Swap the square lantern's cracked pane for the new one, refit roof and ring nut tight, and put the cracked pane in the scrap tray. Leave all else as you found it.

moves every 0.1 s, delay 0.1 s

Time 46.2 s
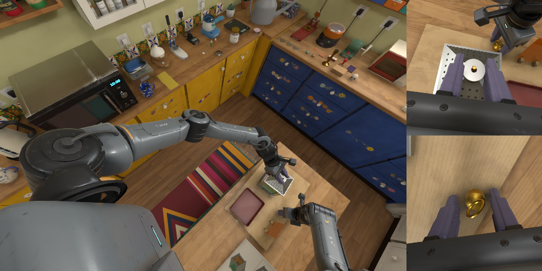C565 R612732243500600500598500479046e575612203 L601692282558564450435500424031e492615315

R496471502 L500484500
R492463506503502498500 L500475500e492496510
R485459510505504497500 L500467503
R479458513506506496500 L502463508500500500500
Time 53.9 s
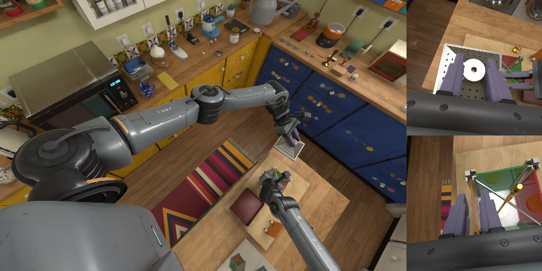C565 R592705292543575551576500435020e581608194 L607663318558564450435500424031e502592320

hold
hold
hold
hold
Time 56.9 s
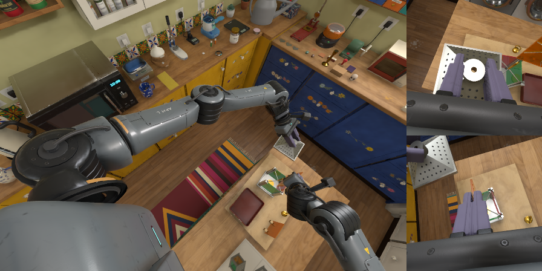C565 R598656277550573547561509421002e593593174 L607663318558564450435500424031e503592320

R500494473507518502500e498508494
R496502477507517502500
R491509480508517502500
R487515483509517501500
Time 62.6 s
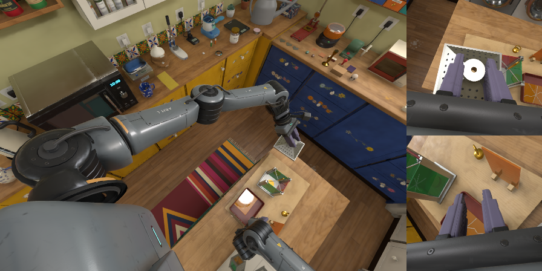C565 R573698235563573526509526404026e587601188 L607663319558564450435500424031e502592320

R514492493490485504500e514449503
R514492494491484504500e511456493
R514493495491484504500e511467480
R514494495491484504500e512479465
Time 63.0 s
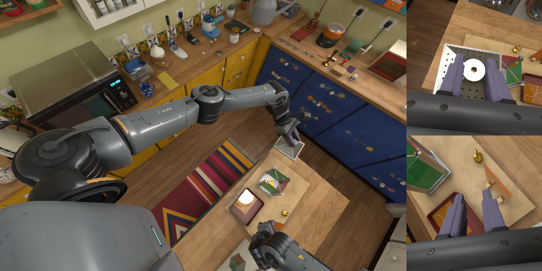C565 R580695232553580528531512406026e593579191 L607663318558564450435500424031e503592320

R513495494492483504500e510486457
R513497495494482503500e506490460
R513500495495483503500e502494467
R512506495495485503500e501498476
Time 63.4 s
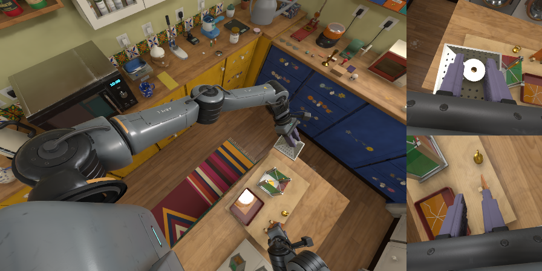C565 R586693230541586530553504415026e597572175 L607662318558564450435500424031e502592320

R510511496496486502500e500504481
R507515497497490501500e499512485
R504515497498493501500e498515488
R502512499e499511491
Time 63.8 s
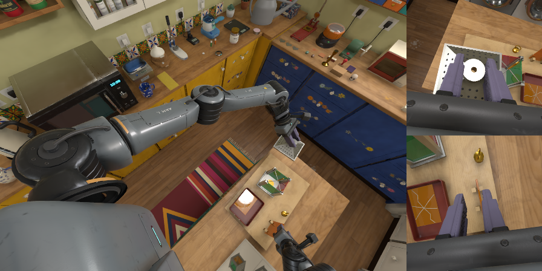C565 R590697228532589531569500427026e597574166 L607663318558564450435500424031e503592320

R502508500500499500500e499508495
Re499506497
R500501500
hold
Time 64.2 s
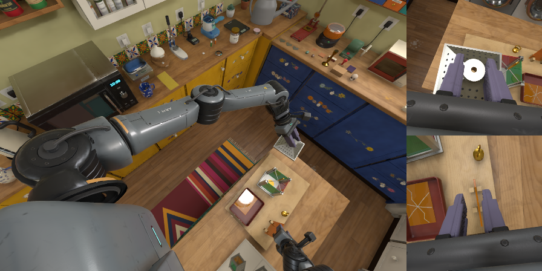C565 R591701228531590532571500430026e597578164 L607663318558564450435500424031e503592320

hold
hold
R499505500
R498510499e498511497
R497514499e496518493
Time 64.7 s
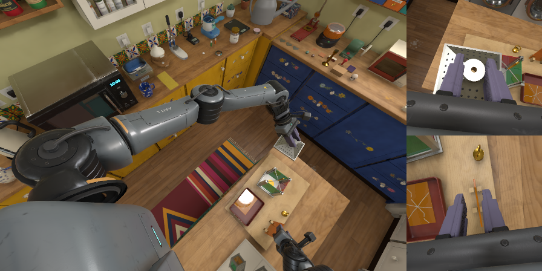C565 R591701228531590531571500430026e597578164 L607662318558564450435500424031e502592320

R498516499e495520493
R499513500e496516494
R500509500e497511496
Re498506498
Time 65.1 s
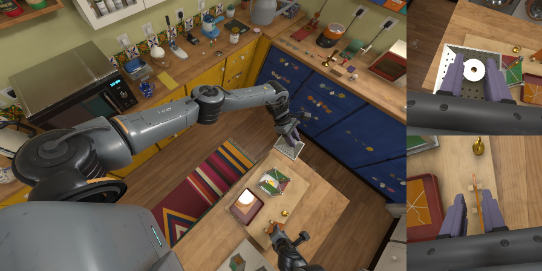C565 R590708228531590531571500430026e595586161 L607663318558564450435500424031e503592320

hold
R500500500
R500500500500500500474
hold
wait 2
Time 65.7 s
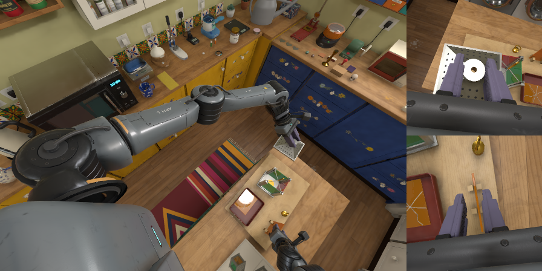C565 R590709228531590531571500430026e594588160 L607663318558564450435500424031e503592320

hold
hold
hold
hold
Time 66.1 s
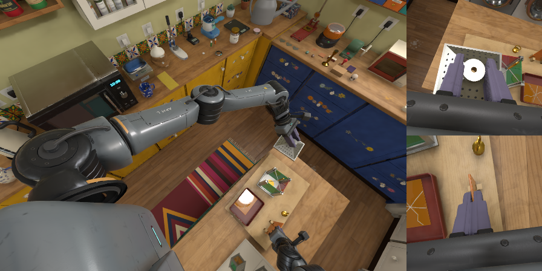C565 R590709228531590531571500430002e594587161 L607663318558564450435500424031e503592320

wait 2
R500497500
R500492500e499500491
R500485501e498500484
R499478502e498497482
R498471509e499495485
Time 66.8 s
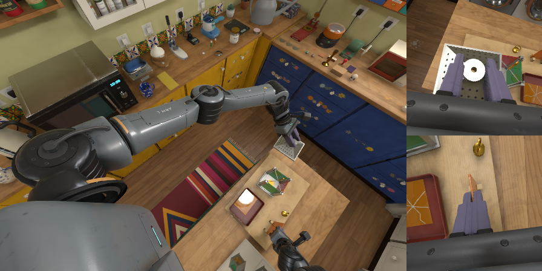C565 R590705228531590531571500430002e594587157 L607663318558564450435500424031e503592320

R497467516e501492497
R495466525500499500500e505488512
R493466533
R491467538500499500500
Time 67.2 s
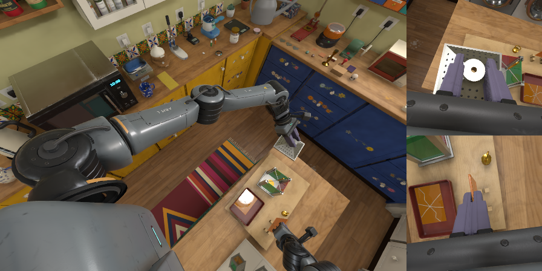C565 R588692234531590532572500430002e595583155 L607663318558564450435500424031e502592320

R491468541500498500500
R492470544
R493471545499499500500e501487545
R495474546499498500500e498486545
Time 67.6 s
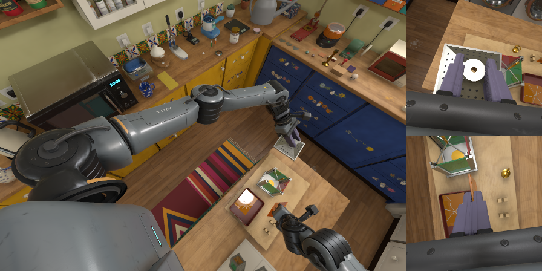C565 R585677252530590533573500432002e597579170 L607662318558564450435500424031e502592320

R499477548500498500500
R504484548
R509491547500499500500
R513501541500498500500
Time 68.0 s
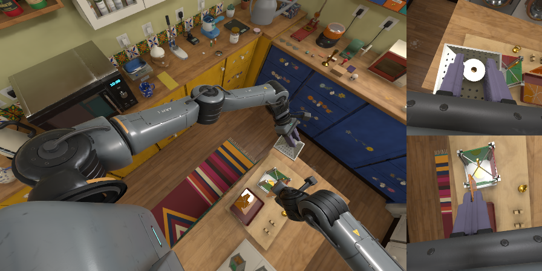C565 R584668273529590532575500434002e594575189 L607663318558564450435500424031e503592320

R515509534
R513514525501499499500
R510515516
R506512507
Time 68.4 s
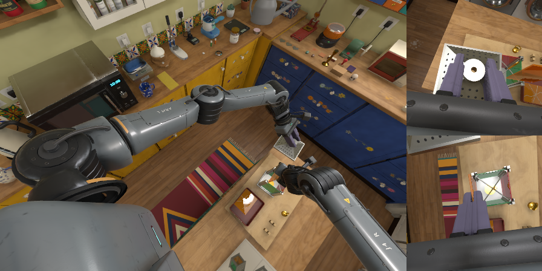C565 R590671289528590533576500435002e590577201 L607663319558564450435500424031e503592320

R503509502
hold
hold
hold
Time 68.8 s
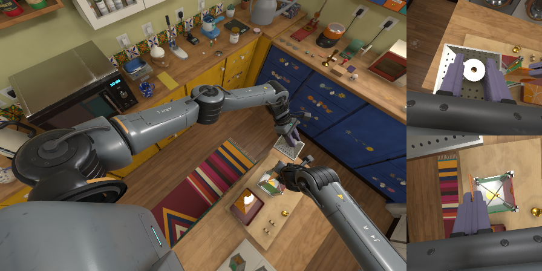C565 R591675291529590533576500435002e589580202 L607663318558564450435500424031e503592320

hold
R500501500
R500502501
R500504501
R500505500
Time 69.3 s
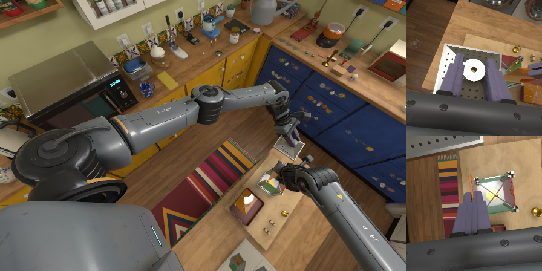C565 R591675291529590533576500435002e589580202 L607663318558564450435500424031e503592320

R500505499
R500505500
R500505500
R499505500
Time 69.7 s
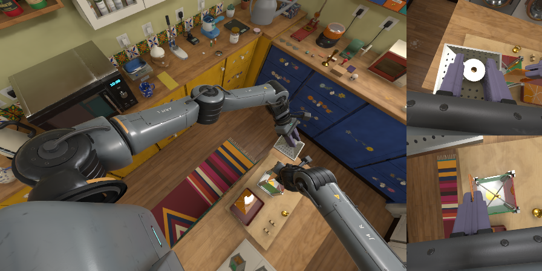C565 R591678291529590533576500435002e589581203 L607663318558564450435500424031e503592320

R500504500
R500503500
R501502500
hold
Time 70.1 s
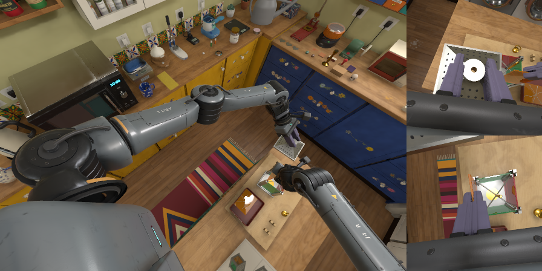C565 R591679291529590533576500435002e588582203 L607663318558564450435500424031e503592320

R500500500
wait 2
R500503500
R500507500
R500514500
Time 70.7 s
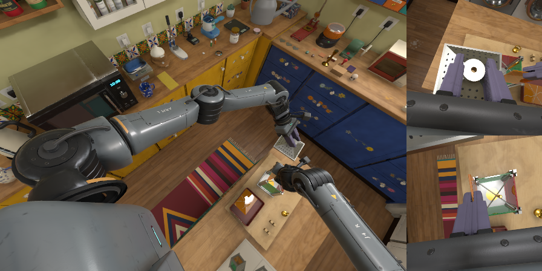C565 R591680291529590533576500435002e588583203 L607663318558564450435500424031e503592320

R500519500
R500524500
R500527500
R499529500e492514506
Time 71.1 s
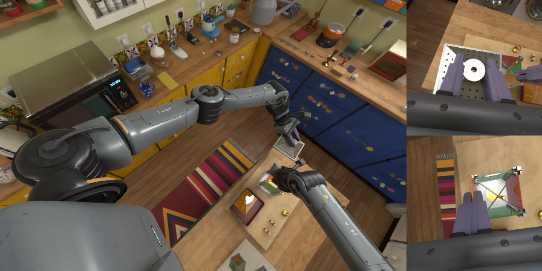C565 R592688291529590533576500435002e586588204 L607663318558564450435500424031e503592320

R500528500e492513506
R500525500
R500522500
R500517500
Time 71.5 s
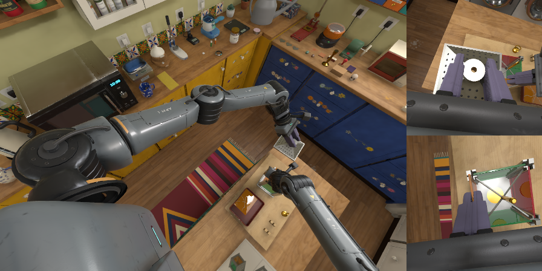C565 R591701291529590533576500435002e583594207 L607663318558564450435500424031e503592320

R500512500
R500507500
R500504500
hold
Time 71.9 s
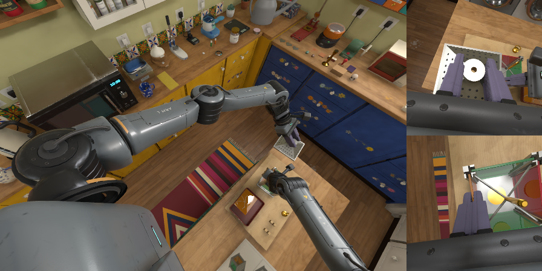C565 R591707291529590533576500435002e580598208 L607663318558564450435500424031e503592320

hold
hold
R500500500500500500518
hold
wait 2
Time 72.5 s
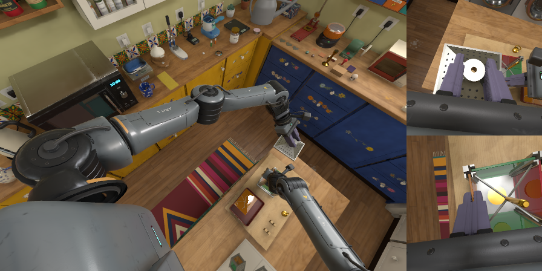C565 R591707291529590534576500435007e580598208 L607663318558564450435500424031e503592320

hold
R500500500
R500497500
R500492500
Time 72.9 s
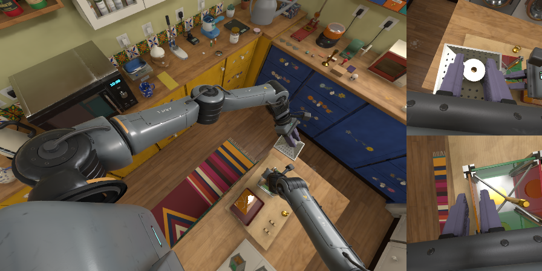C565 R591707291529590533576500435020e580598208 L607663318558564450435500424031e503592320

R500484497499500501500
R497476491499501502500
R493477480497503504528
R489485467494504508500
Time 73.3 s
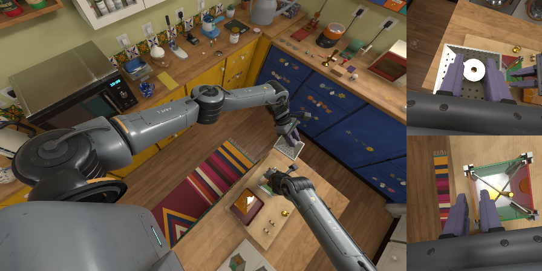C565 R590699288527591532575501434020e584594205 L607662319558564450435500424031e503592320

R488494457492506510500
R490502449491508511500
R497510447490508511500e509498475 L499501496
R508515448490508511500e507499477 L498502488
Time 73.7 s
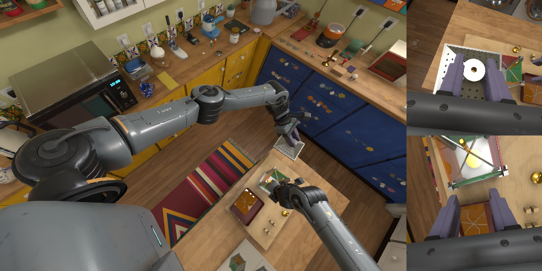C565 R586697268516597519568503427048e589591195 L607663318558564450435500424031e503592320

R519517454491507509500 L495503476
R528520461492506508500 L493505463
R535522470494504506500 L491506454
R540523477495503504500 L490506450
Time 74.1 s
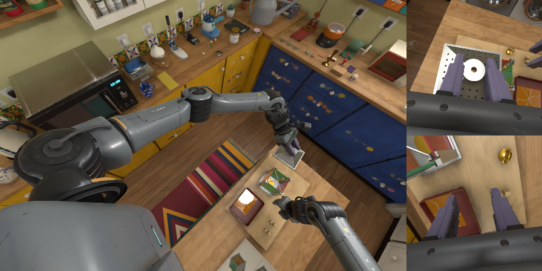C565 R596705250504600505560502420048e592592186 L605665306558565451435500424031e495598325

R537525484496503503500 L491510452
R529527490498502502500 L492516457
R519524494499501501500 L494522467
R510517497 L496529480
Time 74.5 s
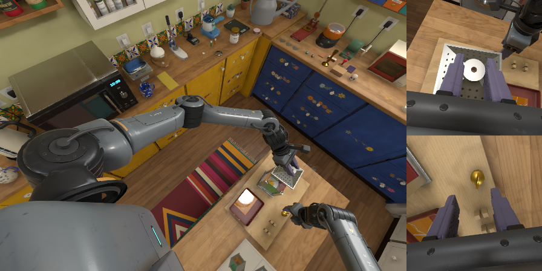C565 R610716243500600500557501418048e588598190 L602670285558564451435500424031e488608324

R504510500 L498530491
L499526496
L500519500
L500511500
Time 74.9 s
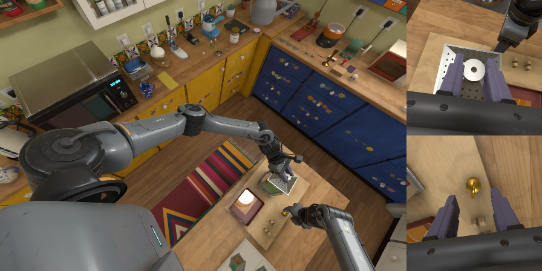C565 R612720243500600500557500418048e585601194 L601682282558564450435500424031e489613319

R500500500 L500505500
hold
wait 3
L500500501
L500501501
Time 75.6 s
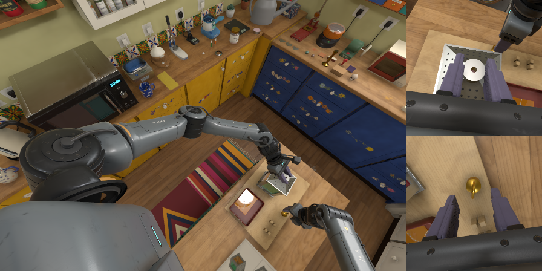C565 R612720243500600500557500418048e586601193 L601685282558564450435500424031e490614318

L500503501
L500504500
L500504500
L500504500
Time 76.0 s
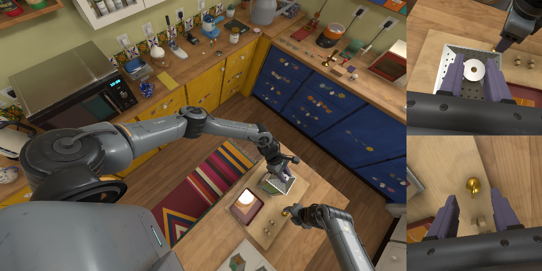C565 R612720243500600500557500418048e586601193 L601686282558564450435500424031e490614318

L500505500
L500506500
L500506500
L500505500
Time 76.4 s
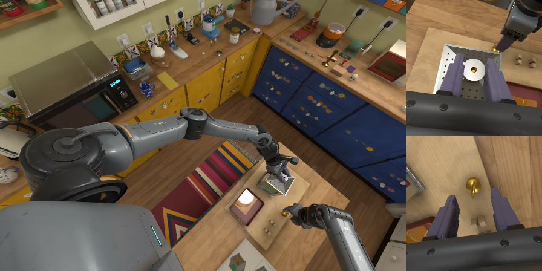C565 R612720243500600500557500418048e586601193 L601688282558564450435500424031e490614317

L500505500
L500505500
L500505500
L500505500
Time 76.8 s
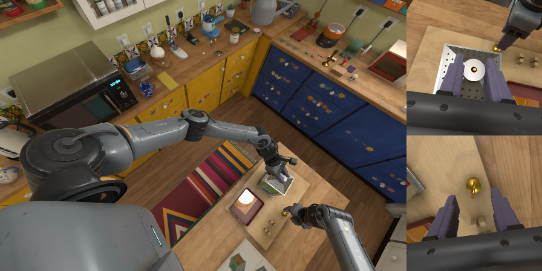C565 R612720243500600500557500418048e586601193 L601691282558564450435500424031e491615315

L500504500
L500503500
L500502500
hold
